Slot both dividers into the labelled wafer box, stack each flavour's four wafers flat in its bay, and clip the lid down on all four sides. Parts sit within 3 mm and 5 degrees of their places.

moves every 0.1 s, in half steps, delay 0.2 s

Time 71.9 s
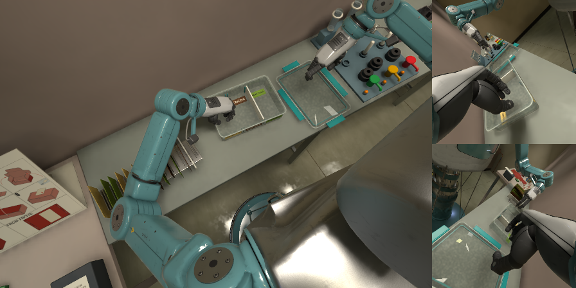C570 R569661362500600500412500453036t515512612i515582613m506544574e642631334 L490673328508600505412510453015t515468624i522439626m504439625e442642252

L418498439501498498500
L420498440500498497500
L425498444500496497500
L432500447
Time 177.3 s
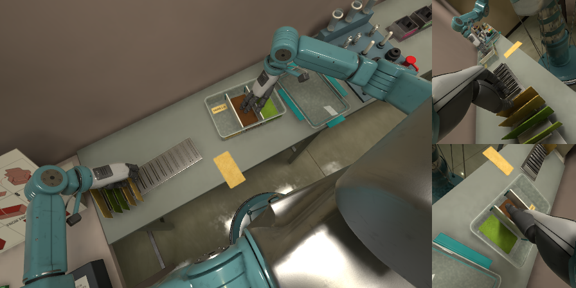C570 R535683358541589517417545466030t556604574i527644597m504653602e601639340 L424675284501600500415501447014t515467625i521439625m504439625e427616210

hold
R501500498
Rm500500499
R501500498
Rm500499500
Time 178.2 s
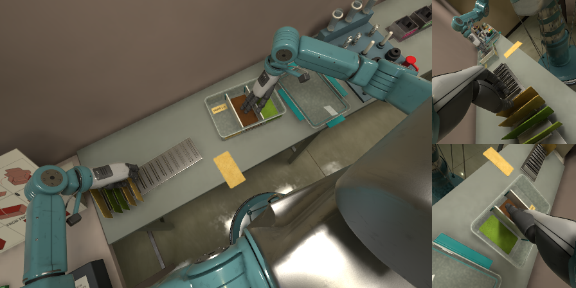C570 R536682357541589517417545466029t556604574i527644597m504652604e601639340 L424675284501600500415501447014t515467625i521439625m504439625e427616210

R500458500m500503496
R500442500
R500446500
R500462500
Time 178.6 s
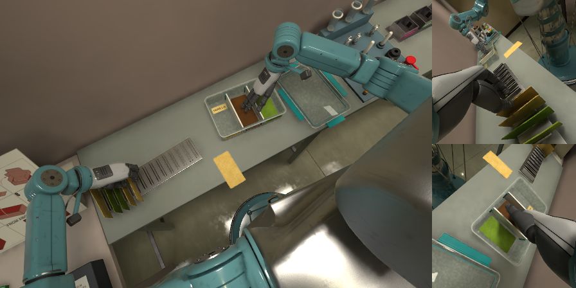C570 R536676357541589518417545466029t556604574i527644597m504652605e601636342 L424675284501600500415501447014t515467625i521439625m504439625e427616210

R500480500
hold
hold
hold
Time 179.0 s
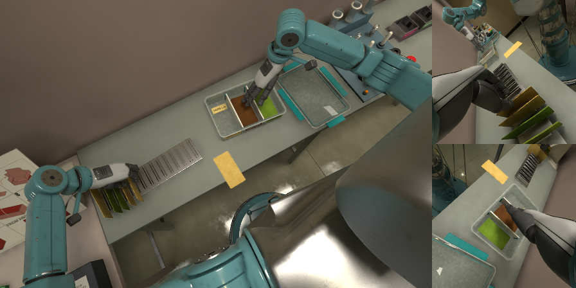C570 R536669357541589517417545466029t556604574i527644597m504652605e600634343 L423675284501600500415501447014t515467625i521439625m504439625e427616210

R494502501500500503500
R484504501499500507500
R473508502499500514500
R463510502498498522500
R454512500496498528500
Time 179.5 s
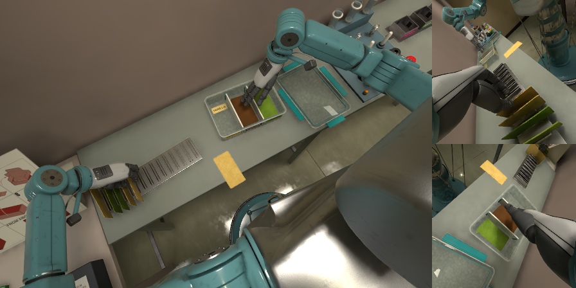C570 R533669357538591517416542466029t556604574i527644597m504652605e600635342 L424675284501600500415501447014t515467625i521439625m504439625e427616210

R447514500497498530500
R443516501497498533500
R444516500497496533500
R450514499497498530500
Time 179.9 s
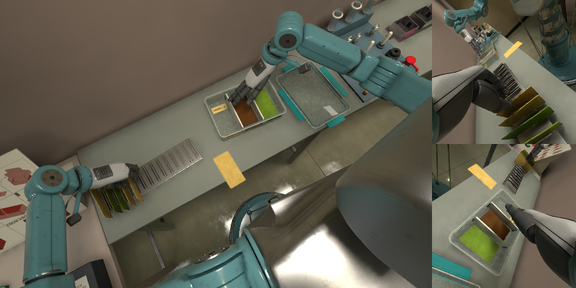C570 R522672358519597515410523464029t556604574i527644597m504652605e598639340 L424675284501600500415501447014t515467625i521439625m504439625e427616210

R457512500498498526500
R469510501498498519500
R482506501500498513500
R493504499501500506500
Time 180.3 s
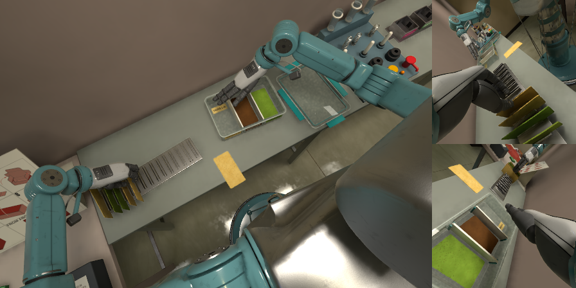C570 R511675358498599513407503462029t556604574i527644597m504652605e597642336 L424675284501600500415501447014t515467625i521439625m504439625e427616210

hold
R500500500
hold
Ri500499501m500502498
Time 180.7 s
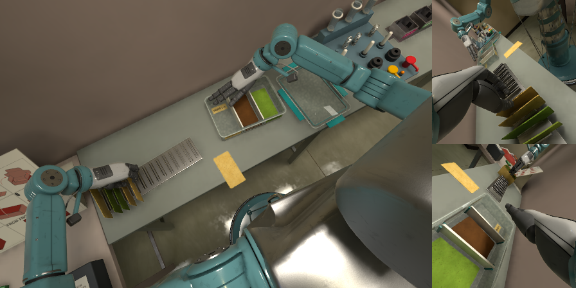C570 R510676358495599513407500462029t556604574i527644597m504652605e597643336 L424675284501600500415501447014t515467625i521439625m504439625e427616210

Rt510493504i498495506m500496504
Rt523468520i494484515m499459521
Rt514438538i490471522m500410509
Rt480414546i491470520m502404471
Rt442413531m503436452
Rt446440513i498488506
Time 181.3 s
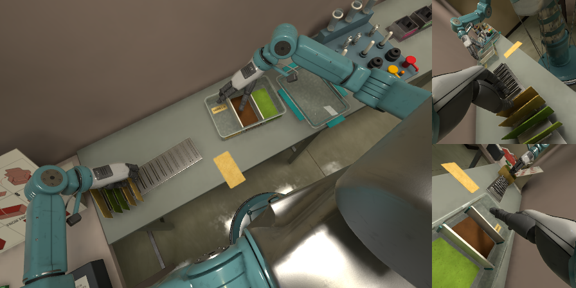C570 R510676358495599513407500462028t572549611i517618618m504566615e597643336 L424675284501600500415501447014t515467625i521439625m504439625e427616210

Rt469470500
Rt491487497m500499494
R500498500t494502500i500497501m500500496
R498488499t494510500i499494501m500500497
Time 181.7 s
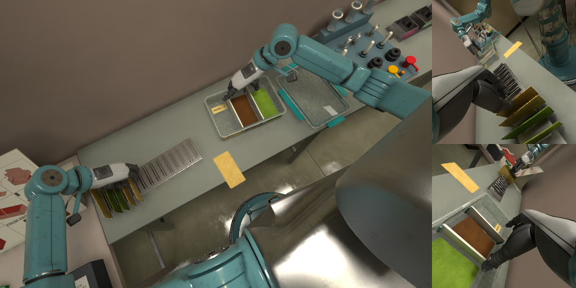C570 R510676358495599513407500462069t521490624i515604624m506544577e597643336 L424675284501600500415501447014t515467625i521439625m504439625e427616210

R496480492i500489501
R489480469498498499500t499510499i500490500
R480488441494496498500t500509494
R473500418492494497500t500510491i500493491
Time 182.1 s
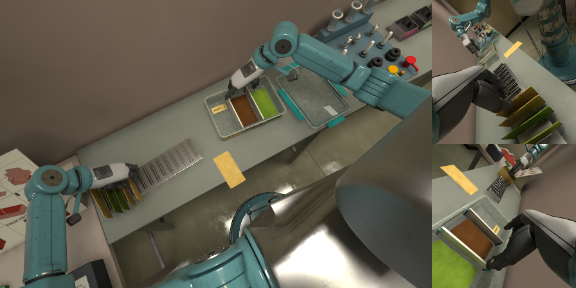C570 R509673355495599513408500462053t515501624i515592626m506544575e596643336 L424675284501600500415501447014t515467625i521439625m504439625e427616210

R468508407492494497500t500504493i500492488
R468512404492494497500t500503494i500496492
R468512404492494497500t500502497i500499497
R468512404492494497500t500505497i500498501m500500498
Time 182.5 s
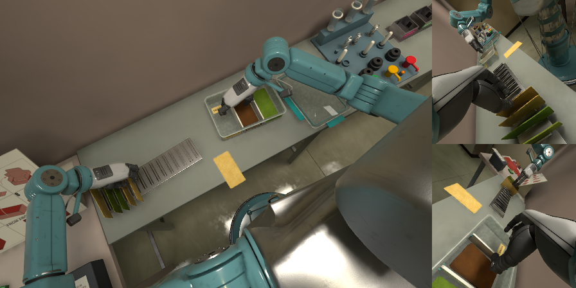C570 R502674336497600507409500458039t516509616i515583616m506544575e591646332 L424675284501600500415501447014t515467625i521439625m504439625e427616210

R467514406492496497500t500501497i500498497m500500499
R468520407492496497500t500502499i500498499
R469526415494494498500t500502500i500498500m500500497
R480544441497496498500t500499499i500501498m500500501
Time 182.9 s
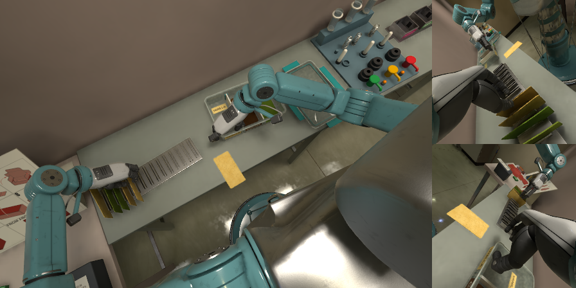C570 R496677315500600502411501455035t516513612i515581614m506544573e584650325 L424675284501600500415501447014t515467625i521439625m504439625e427616210

R490558470498498499500i500501498
R497552490
R498534499
R500518500
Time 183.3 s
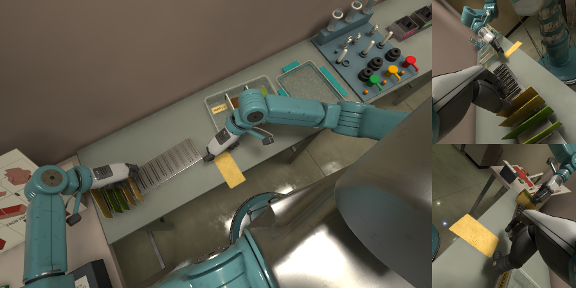C570 R493687307501600500412501453036t516512611i515582613m506544574e582653320 L424675284501600500415501447014t515467625i521439625m504439625e427616210

hold
hold
hold
R500506500500498500500 L500510500499500502500
R499514502 L500520500
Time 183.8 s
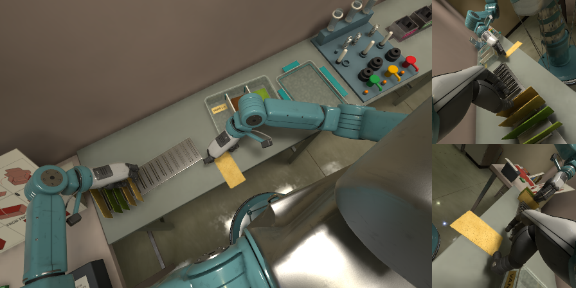C570 R493689307500600500412501453036t516512611i515582613m506544574e582654319 L424675284501600500415501447014t515467625i521439625m504439625e427616210

R499522502500496500500 L500524500
R500524500500496500500 L498522499502500501500
R500522500 L497516498
R500518500 L497508498
